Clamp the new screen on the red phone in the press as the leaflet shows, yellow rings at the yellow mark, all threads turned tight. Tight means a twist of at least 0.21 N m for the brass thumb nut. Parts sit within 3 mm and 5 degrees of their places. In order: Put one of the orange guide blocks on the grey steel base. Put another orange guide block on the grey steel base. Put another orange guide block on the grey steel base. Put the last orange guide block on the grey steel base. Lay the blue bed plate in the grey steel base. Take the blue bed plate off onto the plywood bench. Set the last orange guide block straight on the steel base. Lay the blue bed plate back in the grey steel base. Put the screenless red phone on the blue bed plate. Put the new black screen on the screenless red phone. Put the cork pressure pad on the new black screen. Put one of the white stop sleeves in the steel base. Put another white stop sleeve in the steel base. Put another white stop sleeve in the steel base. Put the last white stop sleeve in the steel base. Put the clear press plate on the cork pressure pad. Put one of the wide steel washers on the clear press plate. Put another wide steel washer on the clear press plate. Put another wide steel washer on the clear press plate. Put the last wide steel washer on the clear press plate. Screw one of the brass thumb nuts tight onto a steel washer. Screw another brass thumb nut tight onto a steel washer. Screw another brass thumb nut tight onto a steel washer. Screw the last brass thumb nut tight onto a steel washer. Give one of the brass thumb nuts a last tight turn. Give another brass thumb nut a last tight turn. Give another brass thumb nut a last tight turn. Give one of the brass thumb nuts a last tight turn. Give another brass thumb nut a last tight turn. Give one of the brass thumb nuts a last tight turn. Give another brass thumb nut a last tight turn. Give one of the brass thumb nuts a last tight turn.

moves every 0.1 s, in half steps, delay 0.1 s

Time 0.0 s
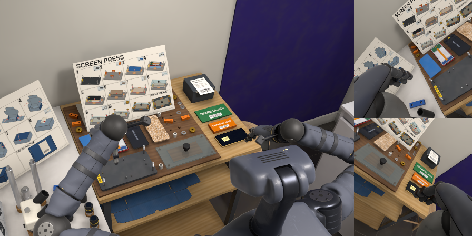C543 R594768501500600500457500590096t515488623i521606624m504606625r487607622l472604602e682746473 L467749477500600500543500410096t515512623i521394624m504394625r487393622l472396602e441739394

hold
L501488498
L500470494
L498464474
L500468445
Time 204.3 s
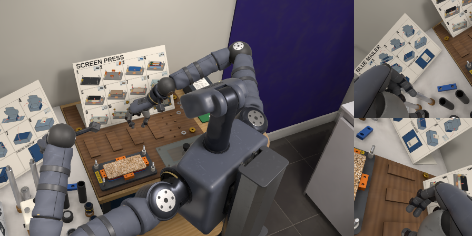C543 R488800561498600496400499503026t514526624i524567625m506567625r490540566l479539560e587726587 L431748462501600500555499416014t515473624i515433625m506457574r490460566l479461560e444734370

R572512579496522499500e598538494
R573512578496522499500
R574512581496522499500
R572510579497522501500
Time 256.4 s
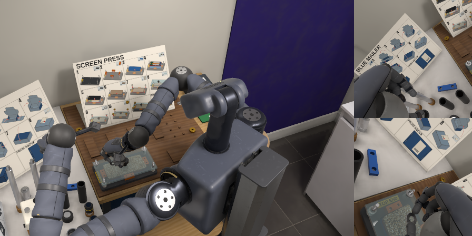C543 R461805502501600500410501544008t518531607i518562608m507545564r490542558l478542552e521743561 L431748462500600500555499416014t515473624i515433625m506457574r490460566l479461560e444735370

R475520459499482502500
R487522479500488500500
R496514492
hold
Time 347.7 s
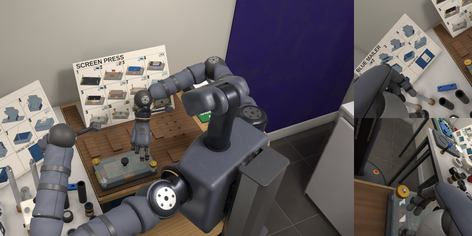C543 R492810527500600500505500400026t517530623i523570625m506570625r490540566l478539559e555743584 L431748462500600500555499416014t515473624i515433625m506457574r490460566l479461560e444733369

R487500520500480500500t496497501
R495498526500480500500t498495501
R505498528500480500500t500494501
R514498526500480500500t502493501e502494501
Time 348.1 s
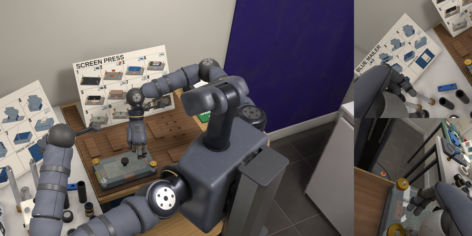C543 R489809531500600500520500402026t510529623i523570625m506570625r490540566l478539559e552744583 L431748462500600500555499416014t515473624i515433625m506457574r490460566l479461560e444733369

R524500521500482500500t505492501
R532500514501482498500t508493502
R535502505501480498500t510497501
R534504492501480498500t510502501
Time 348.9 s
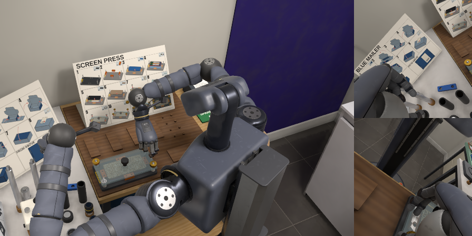C543 R498810531500600500547500411035t521520625i523570625m506570625r490540566l478539559e551744583 L431748462500600500554499416014t515473624i515433625m506457574r490460566l479461560e444733369

R485500483500480500500t494504499e462492484
R476500489500480500500t492502500e462494482
R473498501500480500500t490499500
R475500512500480500500t490495501
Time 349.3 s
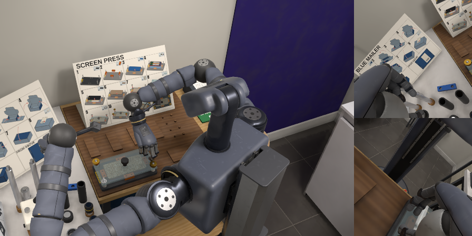C543 R496810528500600500559500419024t520531623i523570625m506570625r490540566l478539559e544743579 L431747462500600500554500416014t515473624i515433625m506457574r490460566l479461560e444733369

R482502524500480500500t492491501
R489500531502482501500t496489502
R501500534502482501500t500488502
R512500532500480500500t503490502
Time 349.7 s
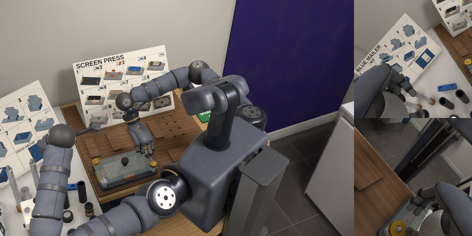C543 R492810532500600500570500429029t508526623i523570625m506570625r490540566l478539559e541743578 L431748462501600500555499416014t515473624i515433625m506457574r490460566l479461560e445733369

R521500526500480500500t506494501
R528502516501482498500t508499501
R530502506501482498500t508503500
R529502496500480500500t506507500e507490504
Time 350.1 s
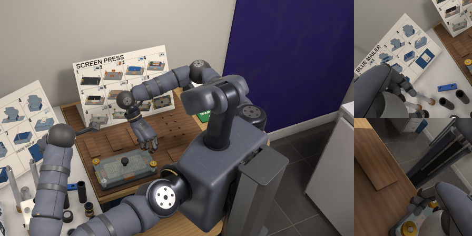C543 R496810537500600500580500440042t513514625i523570625m506570625r490540566l478539559e544743579 L431748463501600500555499416014t515473624i515433625m506457574r490460566l479461560e444733369

R524502485500480500500t504510499
R516502477500482500500t501512499
R505500474500480500500t497512498
R495500475498480499500t494509498
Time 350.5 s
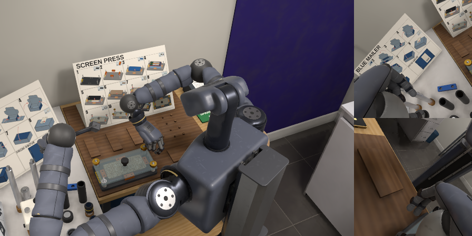C543 R501810535500600500587500451035t524520625i523570625m506570625r490540566l478539559e542742578 L431747463500600500554499416014t515473624i515433625m506457574r490460566l479461560e444733369

R483500479498480499500t492505499
R474500488500480500500t491500500
R471500500500480500500t491495501
R472498510500480500500t493492502
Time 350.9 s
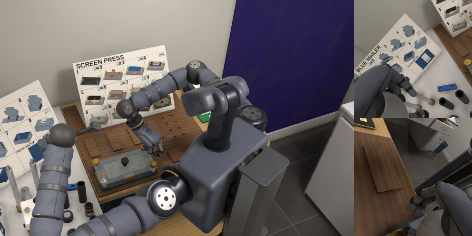C543 R498810531501600500594499465021t516534622i523570625m506570625r490540566l478539559e536742575 L431748462500600500555499416014t515473624i515433625m506457574r490460566l479461560e444733369

R478498522502480501500t496488503
R486500529502480501500t500488502
R495500533502482501500t504486502
R505502535500482500500t508487502e507492507
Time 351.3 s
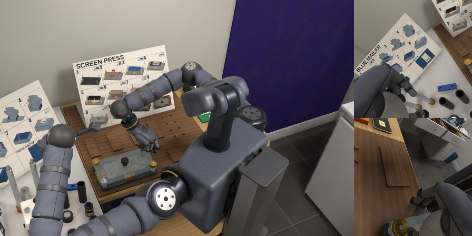C543 R494809535500600500598499480027t505528622i523570625m506570625r490540566l478539559e534742573 L431748462500600500555500416014t515473624i515433625m506457574r490460566l479461560e444733369

R517506533500482500500t511491502e515490510
R525508524500482500500t512499502e517490511
R528504516500486500500t509505501e518496512
R526500515t505508500
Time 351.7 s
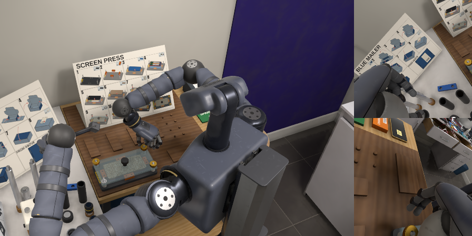C543 R498810541500600500600500493042t516513625i523570625m506570625r490540566l478539559e538740576 L431748463501600500555499416014t515473624i515433625m506457574r490460566l479461560e444733369

R501500510t502508499
R468498505t498506499
R455500484t496504499
R461504464t496502500
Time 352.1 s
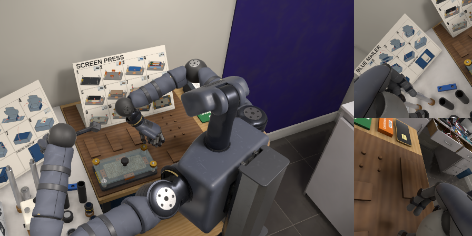C543 R496810542500600500600500494033t518522625i523570625m506570625r490540566l478539559e535741574 L431748463500600500555499416014t515473624i515433625m506457574r490460566l479461560e444733369

R478504468
R493500486
hold
hold
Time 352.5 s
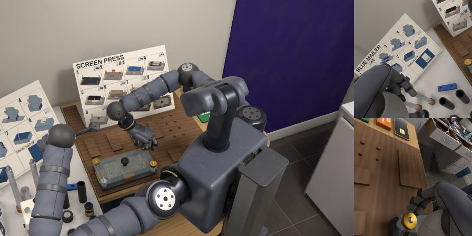C543 R491811537500600500600500494032t515523625i523570625m506570625r490540566l478539559e531742571 L431748462500600500555499416014t515473624i515433625m506457574r490460566l479461560e444733369

Rt500502500i500498500m500499500
Rt500506500i500495500m500496500
hold
Rt500505500i500495500m500496500
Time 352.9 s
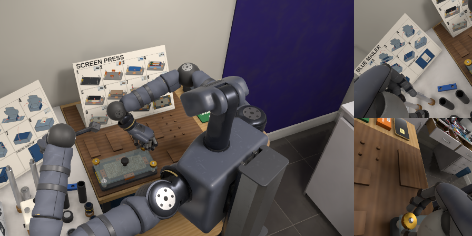C543 R491811537500600500600500494026t515526625i523567625m506568625r490540566l478539559e531742571 L431748462501600500555499416014t515473624i515433625m506457574r490460566l479461560e444733369

Rt500500499i500495500m500496501
Ri500499500m500496501
Rt500503500i500498500m501500500
Rt501508499i500497499m500499499l501500499
Rt501513498i499495499m500497498r500500497l501500497
Rt501514496i499493498m499495498
